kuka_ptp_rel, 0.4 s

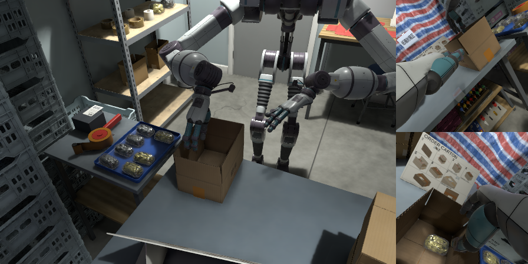R joints 79 44 -51 100 27 -72 52, 871 -249 205, 21 -3 -98, 97 -12 22, 66, tips 21 14 153, 30 101 155, 6 101 154. L joints 56 50 -58 132 12 -55 44, 591 49 100, 32 -15 -94, -78 52 -35, 35, tips 72 -128 92, 38 -177 120, 6 -189 126. Torso joints 451. Base. Camera 1673 34 913, -74 -26 -62, -29 96 -5

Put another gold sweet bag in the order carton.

R: PTP_REL {A1 2.01, A2 5.48, A3 3.08, A4 -0.25, A5 9.14, A6 -1.09, A7 -5.48}
R: GRIP(66.6)
L: PTP_REL {A1 0.13, A2 -0.07, A3 0.00, A4 -0.01, A5 0.09, A6 -0.10, A7 -0.05}
L: GRIP(34.7)
